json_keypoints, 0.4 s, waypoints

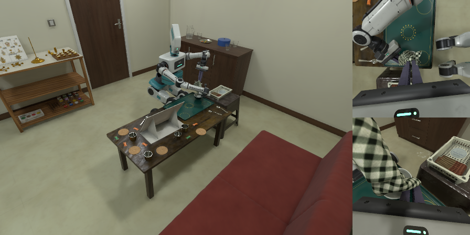R 507 -20 49, -45 60 -66, 86 49 -15, 8. L 462 -43 248, 0 -21 -98, -100 0 0, 7. Base. Camera 1454 -1897 1245, -46 66 -59, 81 59 2
{"right": {"points": [561.9, -92.1, 128.5, 495.5, -27.2, 51.2, 519.2, -13.7, 47.0]}, "left": {"points": [462.5, -17.9, 365.3, 448.6, -43.2, 248.0, 475.4, -43.3, 248.0]}, "base": [0.0, 0.0, 0.000]}

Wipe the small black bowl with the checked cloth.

{"right": {"points": [563.1, -91.1, 128.6, 482.1, -35.1, 53.9, 533.1, -5.6, 44.5]}, "left": {"points": [462.4, -17.8, 365.4, 448.9, -43.1, 248.2, 475.0, -43.2, 248.1]}, "base": [-0.2, 0.0, 0.000]}
